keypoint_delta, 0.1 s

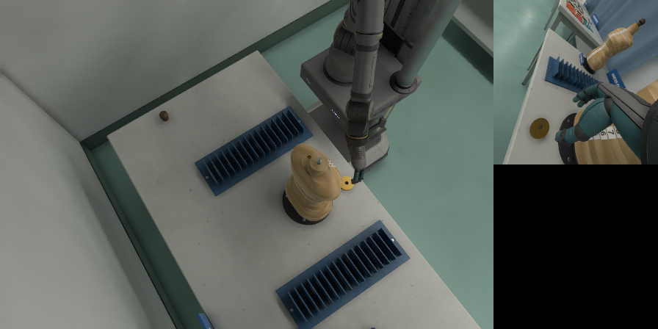R 266 1155 422, 0 100 0, 0 0 -100, 60, tips 13 3 105, 18 76 106, 3 75 106. Base. Camera 1302, -6 93 36, 100 6 0

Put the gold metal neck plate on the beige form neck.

R499550500500500503500500494t500500500i500500500m500500500 B500500500
